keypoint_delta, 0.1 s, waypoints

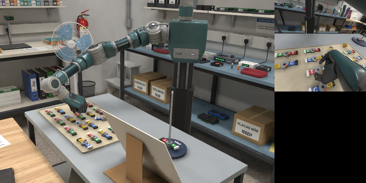R -288 568 1301, -1 91 42, 100 0 2, 20, tips 15 23 124, 15 72 125, 7 43 73, -10 40 65, -22 39 59. Base. Camera 1457, 1 33 94, 100 -2 0

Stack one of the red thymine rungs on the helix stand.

R501517500504500500495500500t500503500i500497500m500500498r500500498l501500498 B500500500
